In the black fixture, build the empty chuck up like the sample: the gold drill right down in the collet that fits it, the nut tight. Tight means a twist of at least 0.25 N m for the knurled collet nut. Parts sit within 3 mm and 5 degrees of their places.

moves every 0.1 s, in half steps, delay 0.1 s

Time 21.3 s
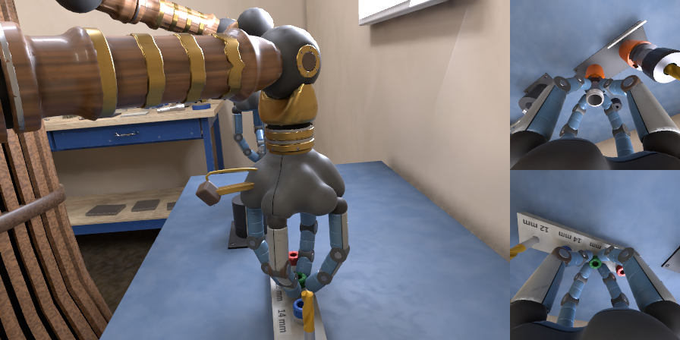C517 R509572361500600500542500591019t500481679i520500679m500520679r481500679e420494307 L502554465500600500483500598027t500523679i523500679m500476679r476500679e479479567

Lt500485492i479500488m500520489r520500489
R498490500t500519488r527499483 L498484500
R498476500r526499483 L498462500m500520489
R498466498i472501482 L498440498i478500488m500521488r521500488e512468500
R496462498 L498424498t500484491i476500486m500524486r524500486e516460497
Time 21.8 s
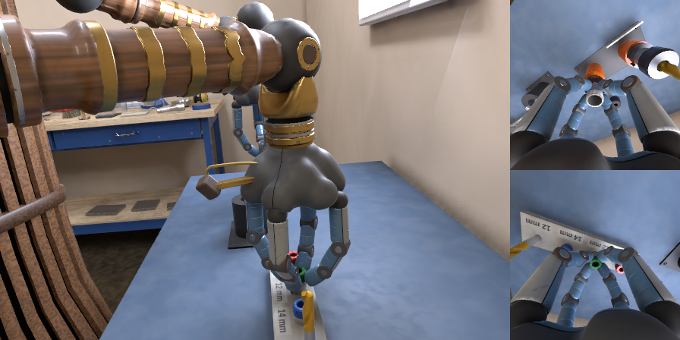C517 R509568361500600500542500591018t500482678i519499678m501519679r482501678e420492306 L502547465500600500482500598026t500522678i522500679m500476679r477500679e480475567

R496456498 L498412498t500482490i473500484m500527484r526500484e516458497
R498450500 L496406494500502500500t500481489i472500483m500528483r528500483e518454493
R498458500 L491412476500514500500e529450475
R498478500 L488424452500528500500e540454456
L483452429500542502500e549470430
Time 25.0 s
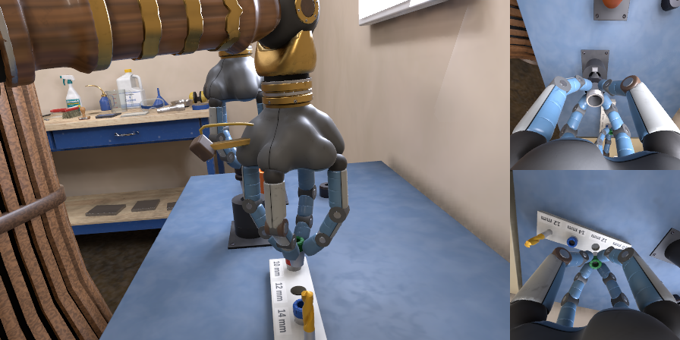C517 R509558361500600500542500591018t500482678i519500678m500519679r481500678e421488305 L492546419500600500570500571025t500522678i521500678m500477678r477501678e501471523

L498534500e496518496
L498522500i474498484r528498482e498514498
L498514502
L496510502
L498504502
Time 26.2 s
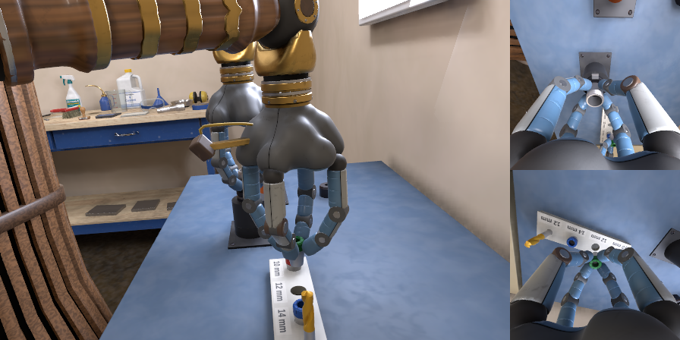C517 R509558361500600500542500591018t500482678i519500678m500519679r481500678e421488305 L492554419500600500570500571028t500523679i523500679m500475679r475500679e500474523

R486480545 L502444506t500502499i502500499m500498499r498500499
R479470567e523492515 L521432523t500506499i506500499m500495499r495500499
R473464581e529490521 L542440542t500511500i513500500m500489499r489500500
R474460589e535492527 L561468562t500514501i515500501m500486501r486500501
R474462591500500500500e537496531 L571496571m500490501r490500501
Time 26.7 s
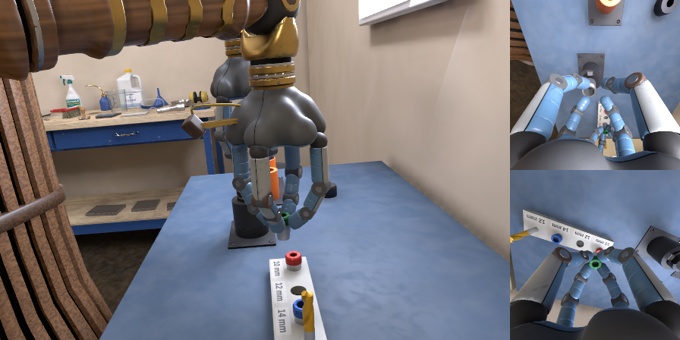C517 R504552377500600500542500591018t500482678i519500678m500519679r482500678e427486309 L499540425500600500570500571045t500532678i532500678m500467678r468500678e499466532

R474462589e539496534 L577512577
R471462587e539494536 L579514577t500502500
R473464583e540494538 L579516577
R475466573e537490537 L577516575
R478472561e535474527 L575522573
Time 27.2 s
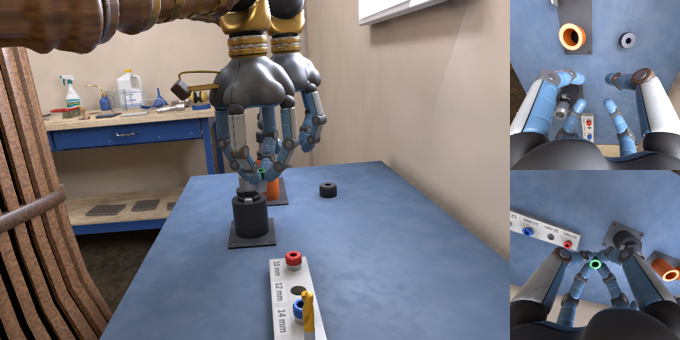C517 R497542400501600500542500591018t500482678i519500678m500519679r482500678e437484318 L520544446499600500570501571060t500540679i540500679m500460679r460500679e493466548

R482478549e533460519 L573532569
R484482545e529470521 L560556560
R484482545e523488523 L546578546
R484488545e521498527 L527584525
R486494539 L512576512
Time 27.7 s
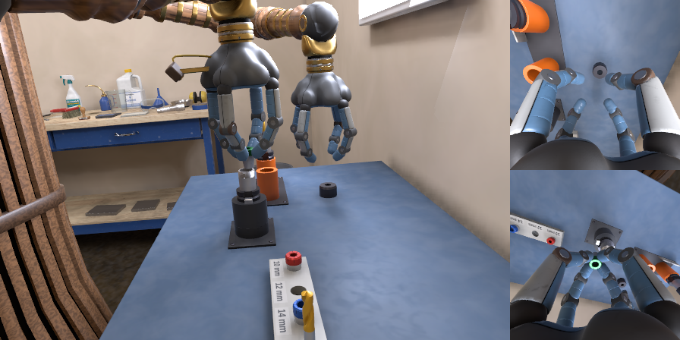C517 R493537414500600500542500591018t500482678i519500678m500519679r482500678e444478324 L537559463499600500570501571060t500540679i540500679m500460679r460500679e489473554

R489500524 L500548502
L496518498
R496500500
hold
hold
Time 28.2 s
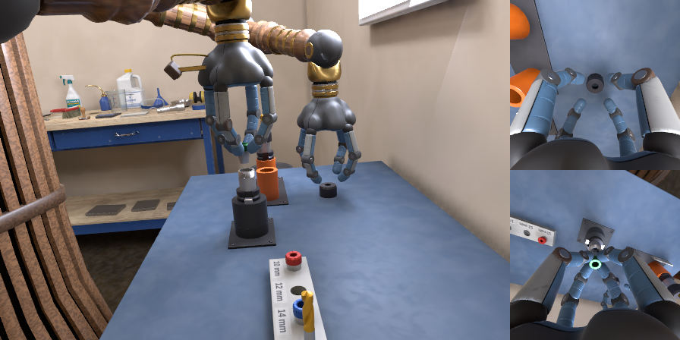C517 R492537419500600500542500591018t500482678i519500678m500519679r482500678e446479326 L539568464500600500570500571060t500540679i540500679m500460679r460500679e488476553

hold
hold
hold
L498498496
hold
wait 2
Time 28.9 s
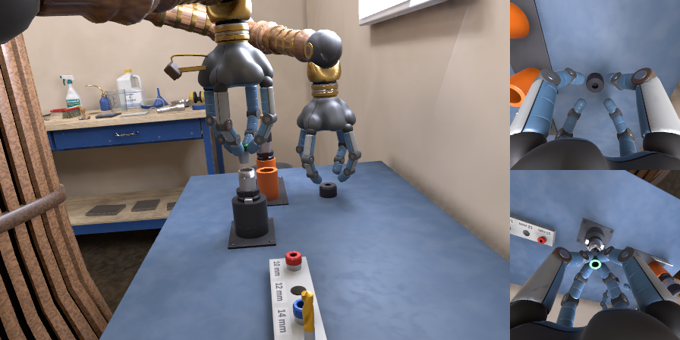C517 R492537419500600500542500591018t500482678i519500678m500519679r482500678e446479326 L539568463500600500570500571060t500540679i540500679m500460679r460500679e488477553

R498512498
R500526496
R500534496
R498532498
R496526500
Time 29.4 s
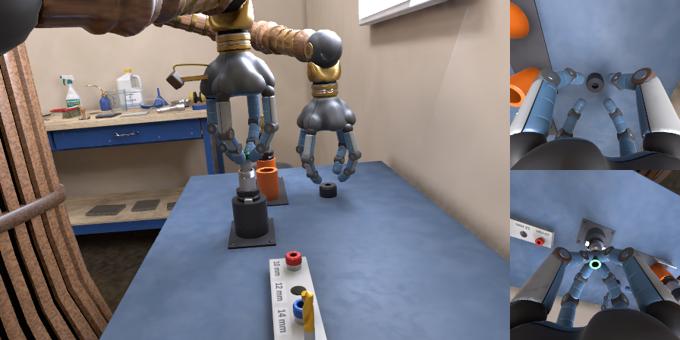C517 R492543419500600500542500591018t500482678i519500678m500519679r482500678e444482327 L539568463500600500570500571060t500540679i540500679m500460679r460500679e488477553

R496516500
R498508498
hold
hold
Rt500515492i478501487m499478487r520499488
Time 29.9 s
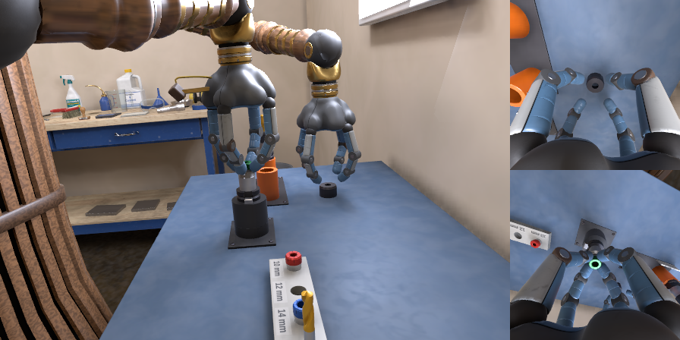C517 R492546419500600500542500591018t500481679i519499678m500519678r482500678e444484327 L539568463500600500570500571060t500540679i540500679m500460679r460500679e488477553

Rt500505497i492500496m500492496r507500496
Rt500499500i501500500m500501500r499500500
R496498496t500499500i501500500r499500500
R498480492t500499499i501501499m500502500r498500499
R499460482t500498499i502500499m500502499r498500499e504474490
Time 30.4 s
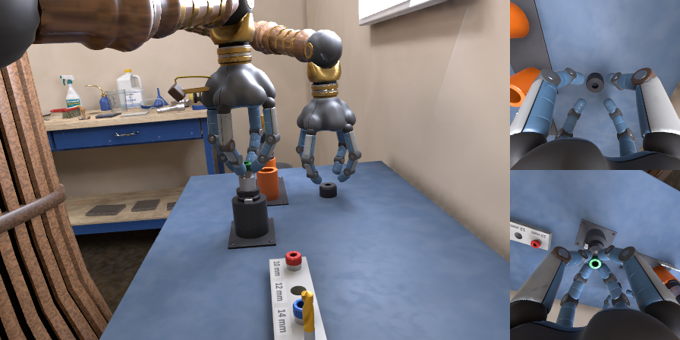C517 R492545418500600500542500591023t500479679i522499679m501522679r479500678e444483326 L539568463500600500570500571060t500540679i540500679m500460679r460500679e488477553

R504460458t500494500i505500500m500505500r495500500
R509474436t500491500i509500500m500509500r491500501 L496496498
R511490424t500493500i507501501m499507501r493500501 L496496498
R513498419
R514502411e462490453
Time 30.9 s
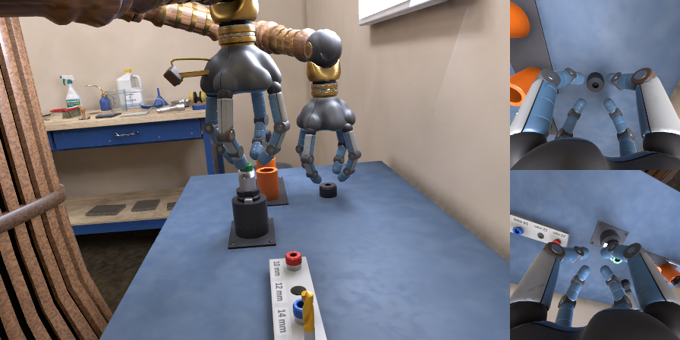C517 R495539402500600500542500591039t500470679i529500679m500529679r471500679e437479316 L538568463500600500570500571060t500540679i540500679m500460679r460500679e488476553

R516504403r499500500
R518506397
R516508395
R516506395e458492462
R518506395e463488465
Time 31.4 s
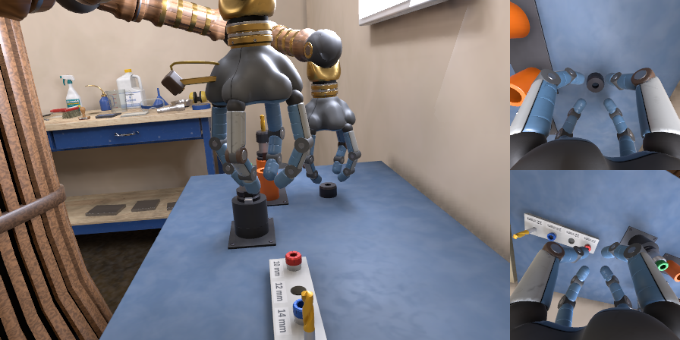C517 R501541374500600500542500591040t500470679i530500679m500529679r470500679e424477303 L538568463500600500570500571060t500540679i540500679m500460679r460500679e488476553

R518506395e465490469
R516506397e467496475
R516506403e473492479
R516506407
R515510413
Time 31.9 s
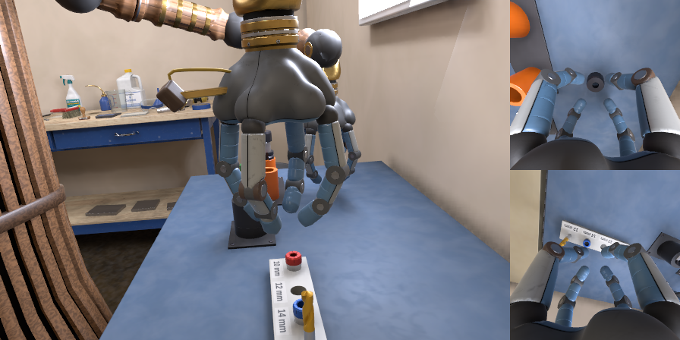C517 R506543347500600500542500591040t500470679i530500679m500529679r470500679e415475295 L538568463500600500570500571060t500540679i540500679m500460679r460500679e488477553

R513516421
R510530438
R506538454
R503528476
R500512492
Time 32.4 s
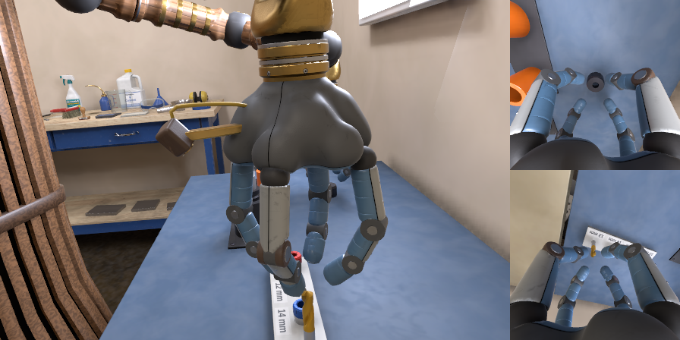C517 R509551331500600500542500591040t500470679i530500679m500529679r470500679e411478294 L538568463500600500570500571060t500540679i540500679m500460679r460500679e488476553

hold
hold
hold
hold
R498512502e508502506 L500514500
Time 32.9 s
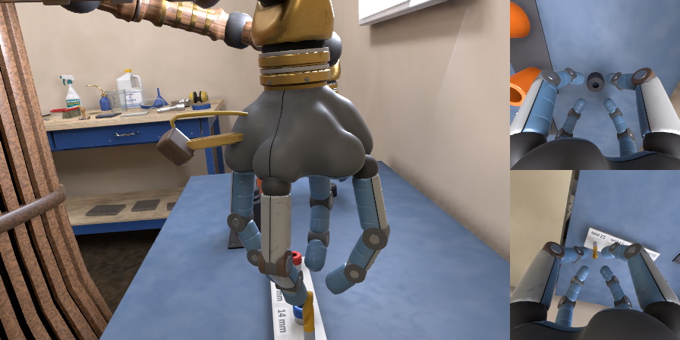C517 R509551331500600500542500591040t500470679i530500679m500529679r470500679e411478294 L538568463500600500570500571060t500540679i540500679m500460679r460500679e488476553

R498526502e508506508 L500528500
R498532502 L498534500
R498528500 L498532502
R498526500 L498528500e502512490
R498522502 L498522500
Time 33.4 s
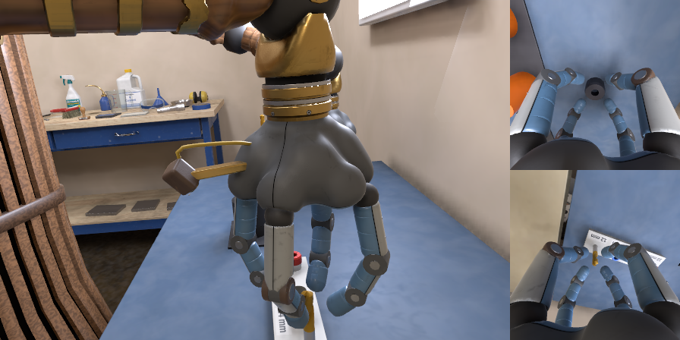C517 R509559331500600500542500591040t500470679i530500679m500529679r470500679e411481295 L539576463500600500570500571060t500540679i540500679m500460679r460500679e488480551

R498512502 L498512500
L498504500
hold
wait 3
R498500500 L498498502
hold
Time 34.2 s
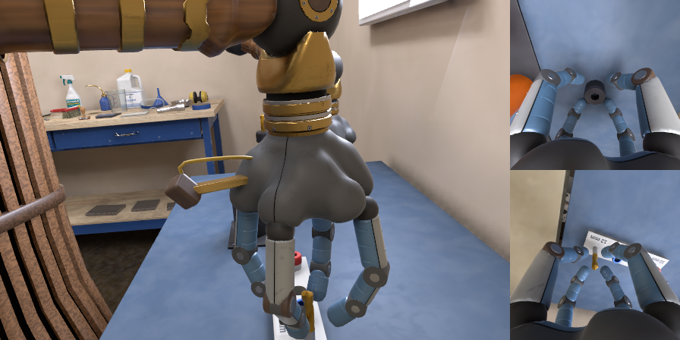C517 R509561331500600500542500591040t500470679i530500679m500529679r470500679e411482295 L539578463500600500570500571060t500540679i540500679m500460679r460500679e488481551

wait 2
Rt500504500i495500500m500495500r505500500 Lt500495500i494500500m500505500r505500500
hold
Rt500504500i494500500m500495500r505500500 Lt500495500m500505500r505500500
Rt500504500i494500500m500495500r505500500 Lt500495500i494500500m500505500r505500500
Rt500504500i494500500m500495500r505500500 Lt500495500i494500500m500505500r505500500
